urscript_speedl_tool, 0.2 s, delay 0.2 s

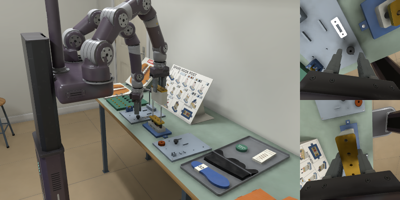R 52 487 1421, 0 100 -1, -88 0 -48, 39. L -71 676 1559, 0 100 0, -20 0 -98, 42. Base. Camera 742, 0 36 93, 100 -1 0

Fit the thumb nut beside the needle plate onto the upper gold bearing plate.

speedl(in_tool([-0.003, -0.002, 0.008, 0.00, 0.00, 0.00]), a=5) # right
rq_move(254) # right
speedl(in_tool([0.002, 0.000, 0.001, 0.00, 0.00, 0.00]), a=5) # left
rq_move(140) # left
set_base([0.000, 0.000, 0.00])
